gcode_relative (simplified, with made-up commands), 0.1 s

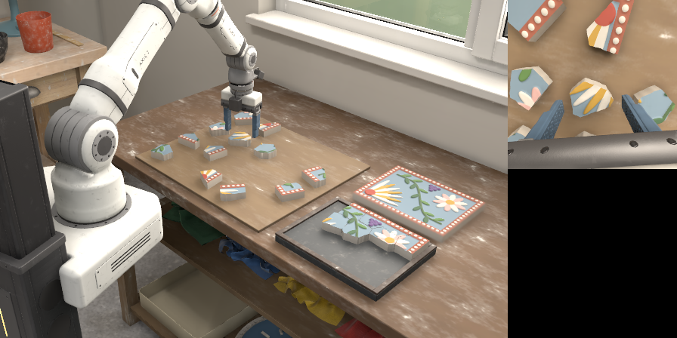R 671 -17 54, 0 0 -100, -1 -100 0, 81. Base. Camera -742 -825 873, 76 41 -51, 48 -88 1

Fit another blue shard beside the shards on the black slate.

G91 G1 X-0.4 Y0.3 Z-5.2
